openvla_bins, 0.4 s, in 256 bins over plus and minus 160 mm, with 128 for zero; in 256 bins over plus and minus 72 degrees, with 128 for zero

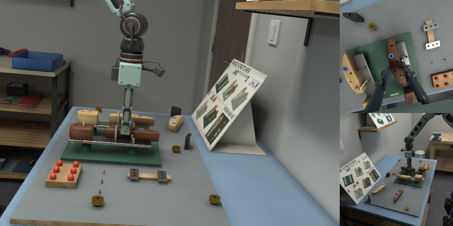R -125 34 1130, -11 96 25, 7 26 -96, 36. Base. Camera 1229, 10 -96 -25

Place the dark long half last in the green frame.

128 130 128 128 128 128 46 128 128 128
